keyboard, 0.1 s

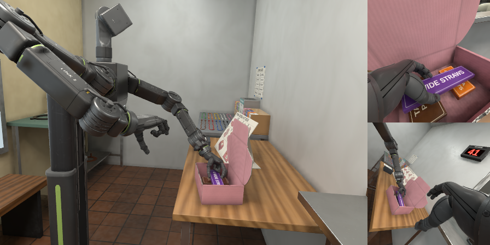R -73 186 691, 38 82 43, 54 -57 61, 67, tips 13 -1 105, 20 79 105, 5 79 106, -9 34 55, -18 33 50. L 167 446 1075, -4 83 -56, -100 -1 6, 43, tips 13 -10 105, 20 -64 105, 6 -67 106, -9 -36 47, -19 -35 43. Base. Camera 503, 1 19 98, 100 -4 0

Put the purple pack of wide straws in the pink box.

L> x15
